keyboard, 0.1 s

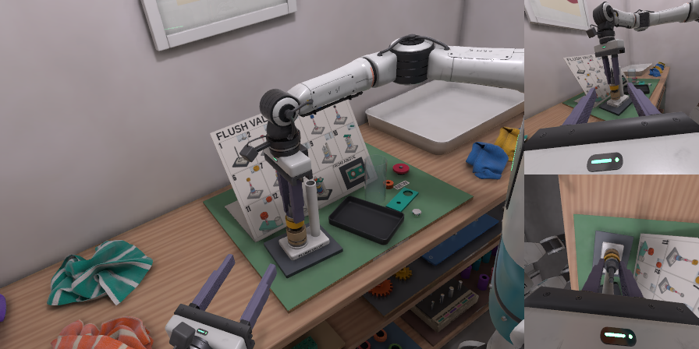R -11 546 656, 0 100 -1, -43 1 90, 34. L -102 506 464, 42 0 91, 91 0 -42, 75. Base. Camera 682, -9 55 83, 99 15 0

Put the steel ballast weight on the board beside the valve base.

R> r4 x2
